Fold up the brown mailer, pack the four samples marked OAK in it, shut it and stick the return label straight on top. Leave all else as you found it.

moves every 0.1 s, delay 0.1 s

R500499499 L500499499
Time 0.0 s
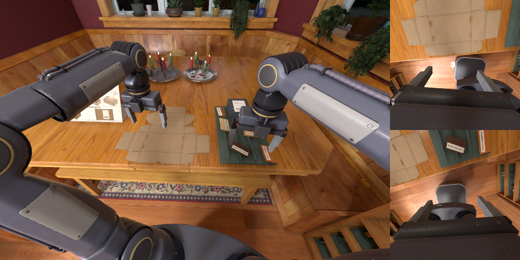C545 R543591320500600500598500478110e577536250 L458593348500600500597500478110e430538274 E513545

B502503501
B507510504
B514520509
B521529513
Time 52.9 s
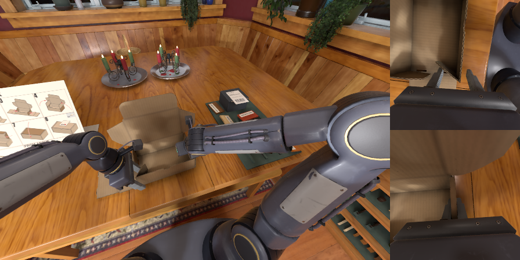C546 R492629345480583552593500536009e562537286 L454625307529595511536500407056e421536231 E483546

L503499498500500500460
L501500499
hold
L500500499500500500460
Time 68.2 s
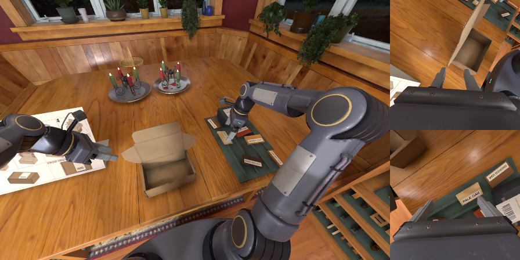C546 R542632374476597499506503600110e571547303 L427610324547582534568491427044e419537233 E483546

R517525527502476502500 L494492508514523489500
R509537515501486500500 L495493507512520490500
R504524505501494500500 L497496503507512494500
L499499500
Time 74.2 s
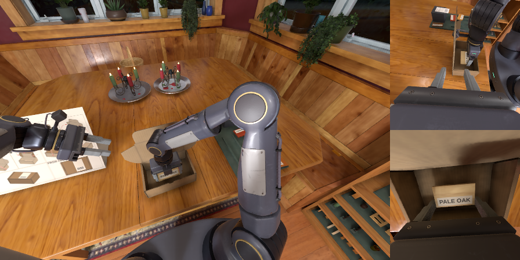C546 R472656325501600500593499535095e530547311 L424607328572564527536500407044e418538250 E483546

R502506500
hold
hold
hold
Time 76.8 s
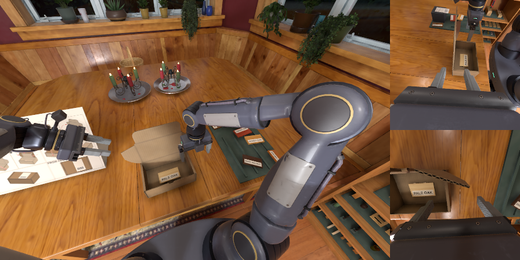C546 R504635340500600500591501541108e558540296 L424607328572564527536500407044e418539250 E483546

R553498524500471500500
R543497532500468499500
R530497542500467499500
R515498552501467499500
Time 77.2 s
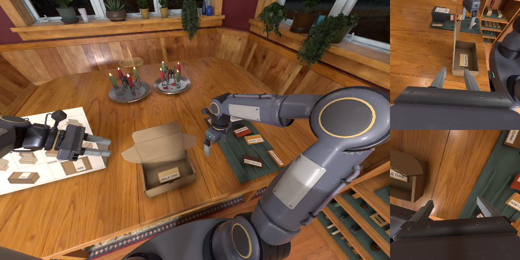C546 R526634353499600500567501574108e565541294 L424607328572564527536500407044e417538250 E483546

R506498558501467500500
R501497559500468500500e496526545
R501497558501469499500
R501497558501470500500
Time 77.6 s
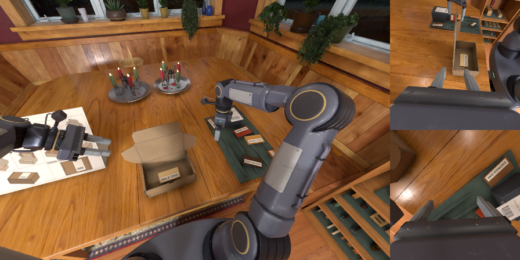C546 R530633377499600499524501597108e564549311 L424607328572564528536500407044e418538249 E483546

R500497557501470500500
R500499554501471500500
R499500551501472500500
R500514539501479500500
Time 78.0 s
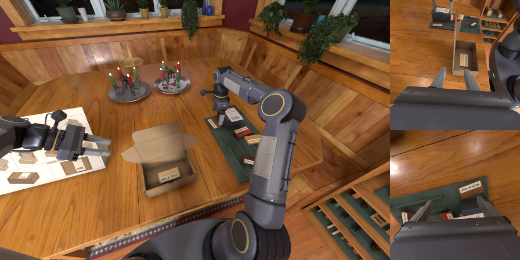C546 R531632402499600499478501598108e558565329 L424607328572564528536500407044e418538249 E483546

R499535524501487500500
R499535512501493500500
R499517504
hold
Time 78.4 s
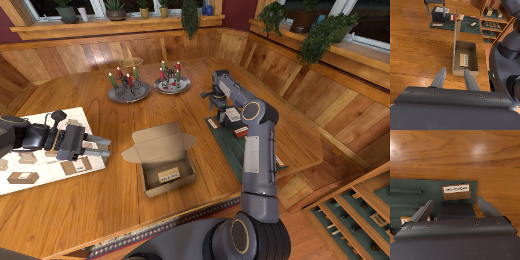C546 R531643414499600499457501590108e552579339 L424607328572564527536500407044e418538249 E483546

hold
hold
hold
hold
hold
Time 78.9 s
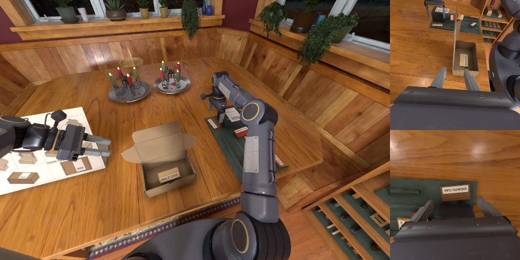C546 R531644414500600500457500590108e553579339 L424607328572564527536500407044e418538249 E483546

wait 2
R499516499
R499533499
R500533499
R500523499
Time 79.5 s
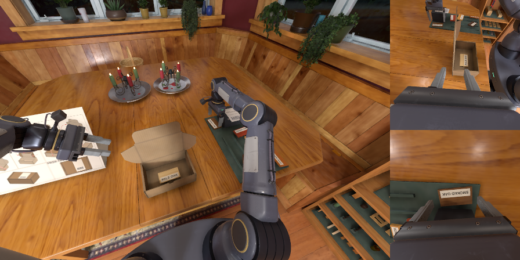C546 R530653414500600499457501590108e553581340 L424607328572564527536500407044e418538249 E483546

R500515499
R501509500
R501503499
R500500499
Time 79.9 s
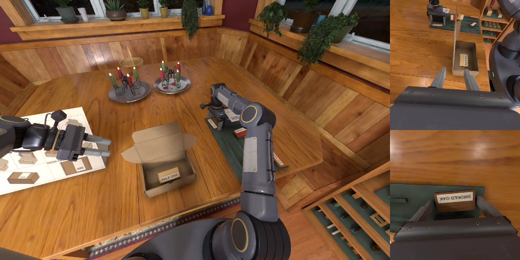C546 R530659415500600499457500590108e554584341 L424607328572564527536500407044e418538249 E483546

hold
R500499499500499500460
R500499499500499500460
R500499499501500500460
hold
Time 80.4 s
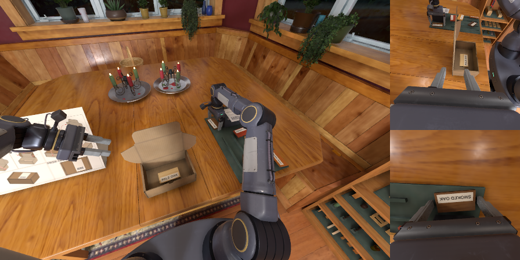C546 R530659415500600499456500590108e554584341 L424607328572564527536500407044e418538249 E483546

R500499499500500500460
R500499499500500500490
R500499499500500500490
R500499499500500500490
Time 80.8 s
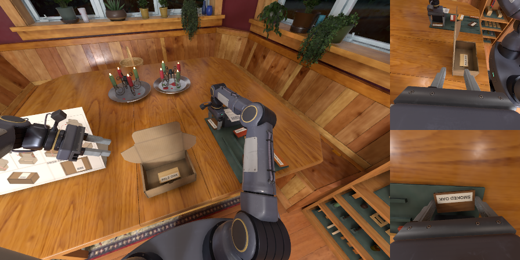C546 R530659415500600500456500590095e554583341 L424607328572564527536500407044e418538249 E483546

hold
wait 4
R501474499
R501448499
R500438496500501500500
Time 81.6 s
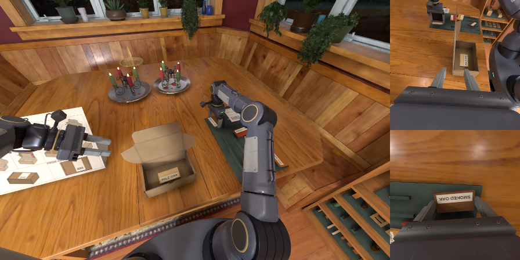C546 R530652415499600500456500590095e553582340 L424607328572564527536500407044e418538249 E483546

R500445491500503500500
R500464477500510500500
R500483461499517500500
R501495449499522500500e524462466
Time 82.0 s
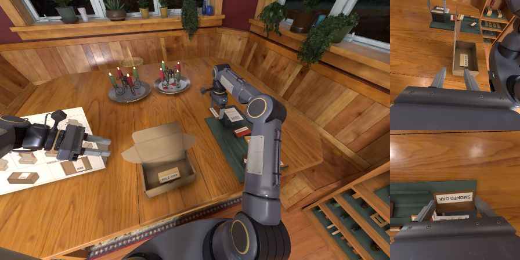C546 R530633408500600500466500594095e554571335 L424607328572564527536500407044e418538249 E483546

R500499443500525500500
R501501440500526500500
R500501440499526500500
R500501439499526500500
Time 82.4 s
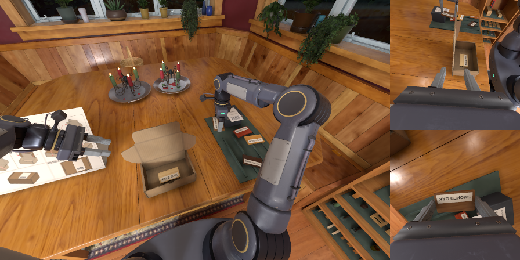C546 R531633383500600501504499600095e563554317 L424607328572564527536500407044e418538249 E483546

R500501441499526500500
R497502441499527501500
R491502442500529501500
R478502451500531500500
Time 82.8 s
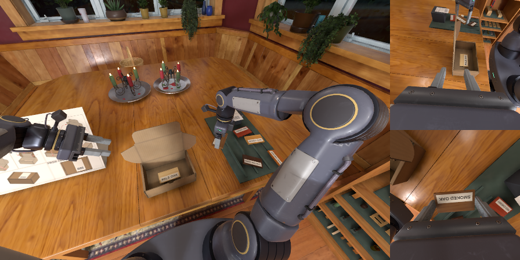C546 R530634358500600501543500590095e566543298 L424607328572564527536500407044e418538250 E483546

R459502465499532500500
R447501476499531500500
R445501479499528500500
R445502478500522501500
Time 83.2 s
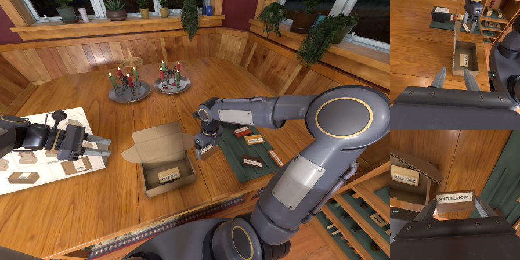C546 R511635343501600500579499561095e563540294 L424607329572564527536500407044e418538250 E483546

R444502478500515501500
R443501479500510501500
R445501480500508501500
R449509481500507501500
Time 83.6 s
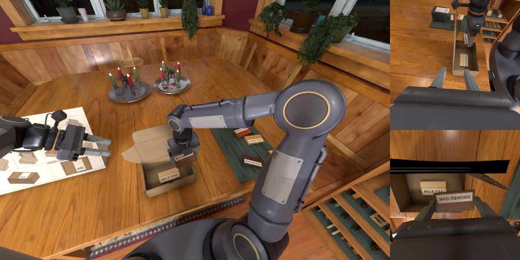C546 R487636334501600500590499543095e551541301 L424607328572564527536500407044e418538250 E483546

R458522484500506501500
R473537489500504501500e468514520
R488550495e473517523
R499545499
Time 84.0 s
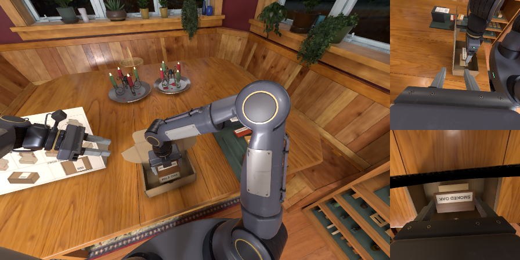C546 R471648328500600500594500535095e535545309 L424607328572564527536500407044e418538250 E483546

R502526500
R502511500500500500513
hold
hold
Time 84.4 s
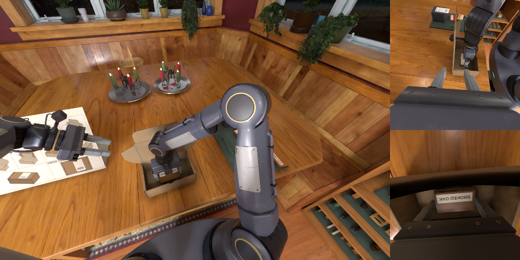C546 R471659328500600500594500535095e529550314 L424607328572564527536500407044e418538250 E483546

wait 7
R501500500
hold
hold
hold
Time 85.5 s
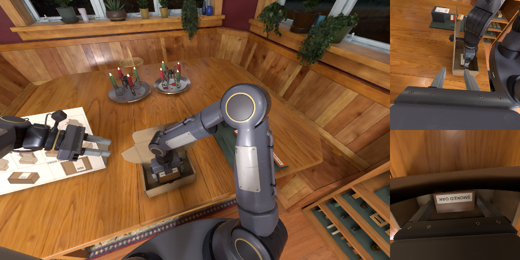C546 R471659328500600500594500535108e529550314 L424607328572564527536500407044e418538250 E483546

R501474499
R504450500
R516448504
R529456510
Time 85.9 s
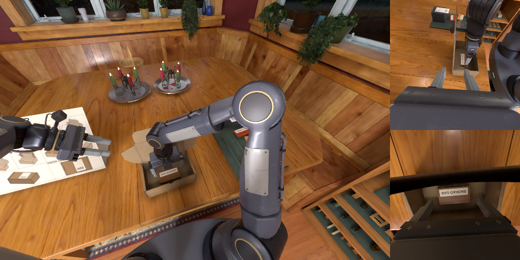C546 R472646329500600500593500536108e534546310 L424607328572564527536500407044e418538250 E483546

R543473515
R552488518
R556495519
R557497520500501500500
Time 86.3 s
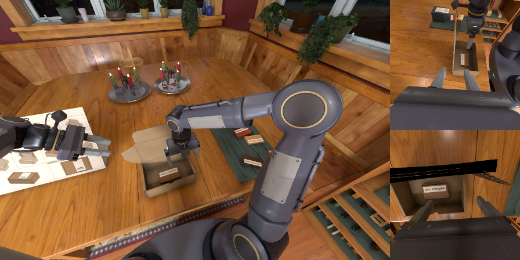C546 R491636336500600500593500536108e550541302 L424607328572564527536500407044e418538250 E483546

R555497520501502500500
R554497521501502499500
R554498522500503499500
R555499523500504499500
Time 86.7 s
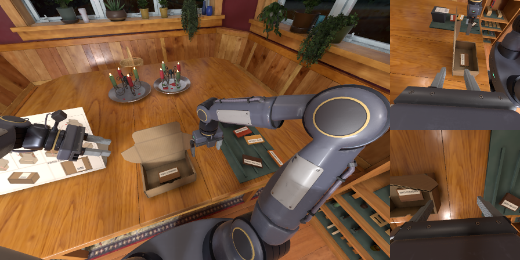C546 R515635345500600500594500533108e561540294 L424607328572564527536500407044e418539250 E483546

R554500524500504500500
R553503525500503500500
R552505526500503499500
R552506526500504499500
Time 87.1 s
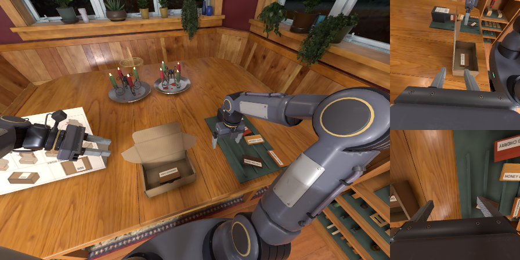C546 R539636357499600500596501528108e566540292 L424607328572564527536500407044e418538250 E483546

R551506526501504500500
R551507527501504500500
R551507527500504499500
R551507527500504499500
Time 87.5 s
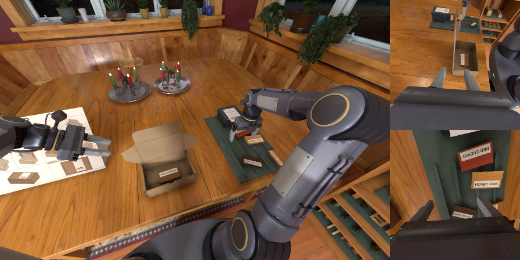C546 R562639369499600500598501522108e569544298 L424607328572564527536500407044e418538250 E483546

R552507527501504499500e513518522
R547506524501503500500
R530503515
hold
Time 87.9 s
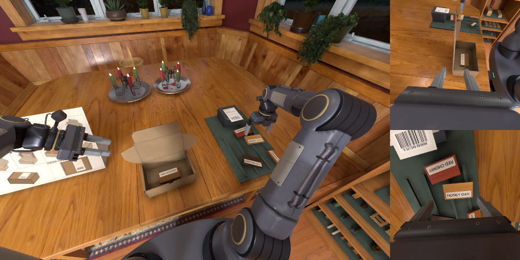C546 R583642380499600500598501517108e573551307 L424607328572564527536500407044e417538249 E483546

hold
R499499499
hold
hold
hold
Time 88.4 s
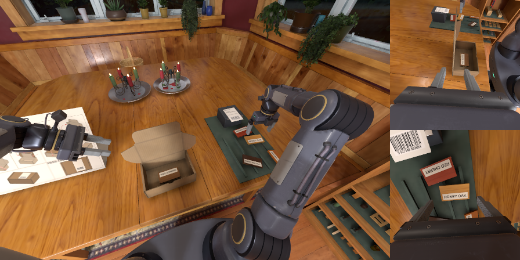C546 R583642380500600500598500517108e574552309 L424607328572564527536500407044e417538249 E483546

hold
hold
R499498499
hold
R499499499
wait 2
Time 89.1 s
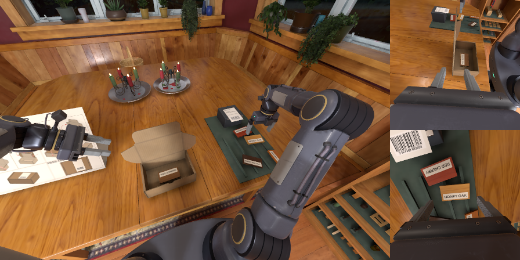C546 R583642380500600500598500517108e574552308 L424607328572564527536500407044e417538249 E483546

R500517499
R501533500
R501532500
R500523499
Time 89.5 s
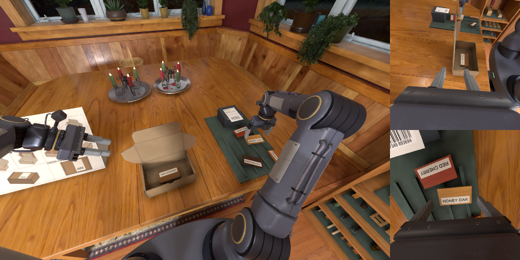C546 R583651380500600500598500517108e575554311 L424607328572564527536500407044e417538249 E483546

R500515499
R500508499
R500503499
hold
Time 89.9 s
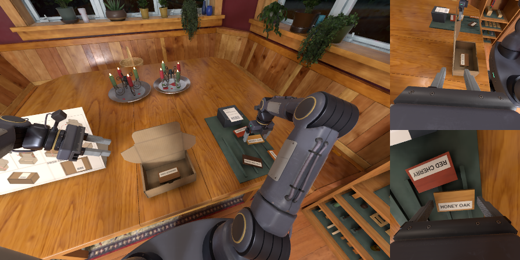C546 R583657380500600500598500517108e575557314 L424607328572564527536500407044e417538249 E483546

hold
R500499499500500500460
R500499499500500500460
R500499499500500500460
hold
R500499500500500500460
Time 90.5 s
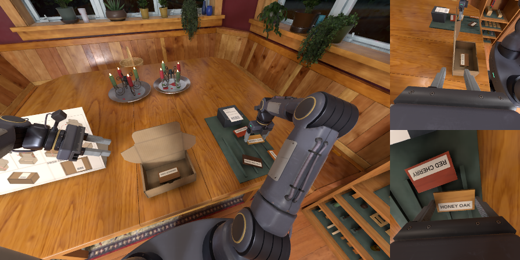C546 R583657380500600500598500517096e575557314 L424607328572564527536500407044e417538249 E483546

R500499500500500500490
R500499499500500500490
R500499499500500500490
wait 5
R499474499
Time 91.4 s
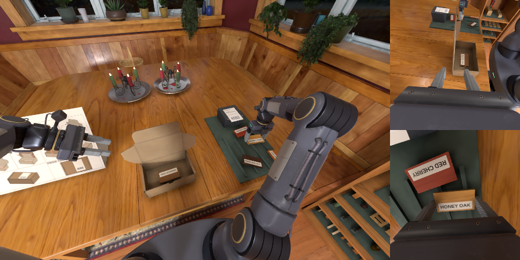C546 R583657380500600500598500517095e575557314 L424607328572564527536500407044e417538249 E483546

R497450497
R485447490501499500500
R470460483500498500500
R458476476500498500500
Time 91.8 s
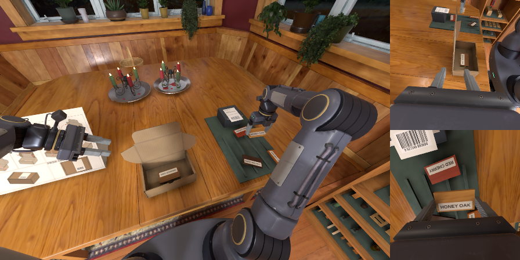C546 R579639378500600501598500518095e573551307 L424607328572564527536500407044e417538249 E483546

R452490472500497500500
R450497470499497500500
R449498470499497500500
R447498469500497500500
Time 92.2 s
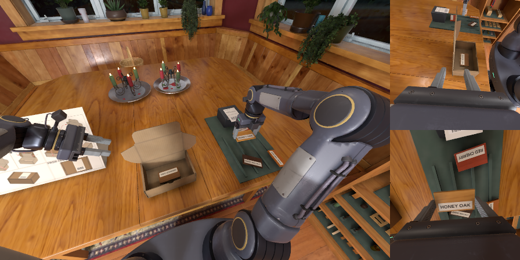C546 R558635366500600500597500522095e569543297 L424607328572564527536500407044e418538250 E483546

R448498469500497500500
R448498471500496501500
R449498473499496501500
R448499475499497500500
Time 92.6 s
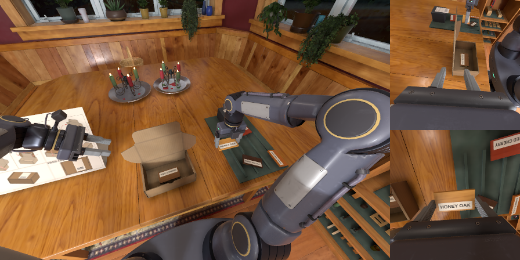C546 R535634353500600501596500528095e566540290 L424607328572564527536500407044e418538250 E483546

R446501477500497500500
R446501478500497501500
R445501478500497501500
R445502479500497501500
